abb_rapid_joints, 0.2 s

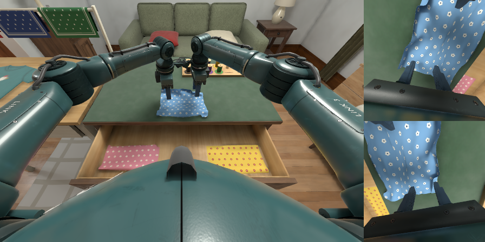R joints 84 5 -87 43 84 -86 -59, 610 -69 831, 1 1 -100, 99 12 1, 46. L joints 83 10 -87 56 81 -85 -37, 593 63 830, 6 0 -100, -99 -13 -6, 45. Torso joints 318. Base. Head 0 52. Camera 104 0 1239, 62 0 -79, 0 -100 0
T_ROB_R: MoveAbsJ [83.5,5.4,-87.5,43.0,84.2,-85.8,-59.3], vmax, fine, tool0;
T_ROB_R: g_MoveTo 45.6;
T_ROB_L: MoveAbsJ [82.7,10.2,-87.1,55.8,80.6,-84.7,-36.9], vmax, fine, tool0;
T_ROB_L: g_MoveTo 44.9;
Set_torso [318.0];
Set_base [0.0,0.0,0.0];
Set_head [-0.1,52.0];

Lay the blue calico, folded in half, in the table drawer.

T_ROB_R: MoveAbsJ [83.6,5.5,-87.3,43.9,83.5,-85.2,-65.9], vmax, fine, tool0;
T_ROB_R: g_MoveTo 52.0;
T_ROB_L: MoveAbsJ [82.2,14.0,-87.3,66.1,77.5,-83.1,-23.2], vmax, fine, tool0;
T_ROB_L: g_MoveTo 50.7;
Set_base [-0.1,-0.1,0.0];
